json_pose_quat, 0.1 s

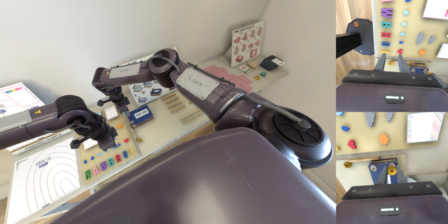R 572 1 95, 0 0 -100, 100 -1 0, 24. L 391 109 150, 0 0 -100, 100 -2 0, 34. Base. Head -31 58. Camera 116 -34 699, 45 -27 -85, -51 -86 0
{"right": {"position": [0.572, 0.001, 0.095], "rotation": [0.000, -0.711, -0.703, 0.000], "gripper": 0.024}, "left": {"position": [0.391, 0.109, 0.150], "rotation": [0.001, -0.712, -0.702, 0.001], "gripper": 0.034}, "base": [0.000, 0.000, 0.000], "head": [-0.537, 1.012]}

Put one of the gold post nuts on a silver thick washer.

{"right": {"position": [0.572, -0.003, 0.090], "rotation": [0.000, -0.711, -0.703, -0.001], "gripper": 0.001}, "left": {"rotation": [0.002, -0.712, -0.702, 0.001]}}
